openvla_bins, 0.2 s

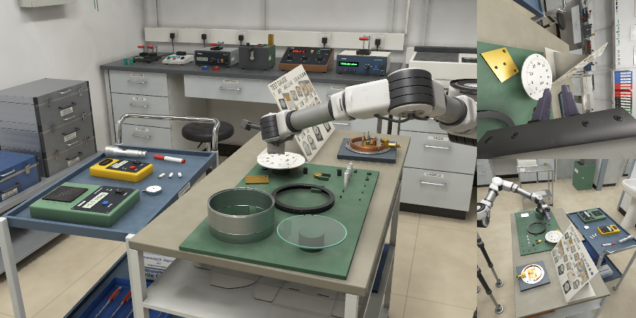R 119 -64 1525, 13 7 99, 4 -100 7, 21. Base. Camera 632, -2 -94 -35

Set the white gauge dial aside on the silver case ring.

128 142 133 128 128 128 49 128 128 128
